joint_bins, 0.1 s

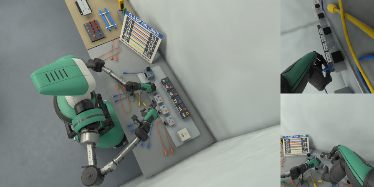R joints 75 112 -56 128 140 -39 9, 410 -261 321, 8 71 -70, 98 9 20, 15, tips 17 26 106, 17 68 107, 6 44 75, -10 40 66, -21 39 59. L joints 46 18 -67 97 -25 -52 -2, 592 -44 63, 87 32 -38, -38 92 -9, 0, tips 18 -35 106, 19 -56 108, 7 -45 63, -10 -43 56, -22 -42 51. Torso joints 228. Base. Camera 222 -551 1425, 16 33 -93, 90 -43 0

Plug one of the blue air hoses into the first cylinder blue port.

128 128 128 128 128 128 128 40 128 128 128 128 128 128 128 128 128 128 128 128 128 128 128 127 128 128 127 127 129 129 0 128 128 128 128 128 128 128 128 128 128 128 128 128 128 128 128 128 128 128
